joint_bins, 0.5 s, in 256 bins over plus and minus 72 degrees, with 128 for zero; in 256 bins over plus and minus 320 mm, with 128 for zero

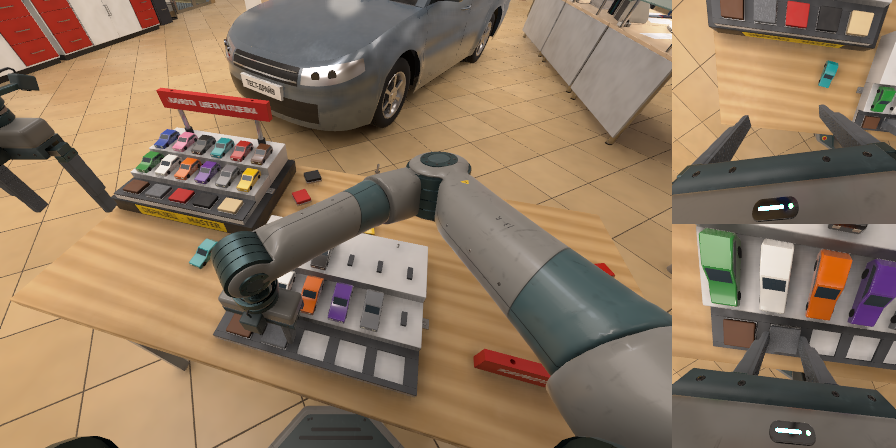R joints 79 -4 -96 119 77 -91 139, 330 127 39, 1 0 -100, -26 -97 0, 55. L joints 98 76 -82 105 96 -104 29, 505 520 239, 0 0 -100, 0 -100 0, 128. Torso joints 673. Base. Head 0 48. Camera 134 4 597, 67 0 -75, 0 -100 0

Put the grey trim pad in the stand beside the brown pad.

128 128 128 126 128 128 126 89 128 128 128 127 128 128 128 255 128 128 128 128 128 128
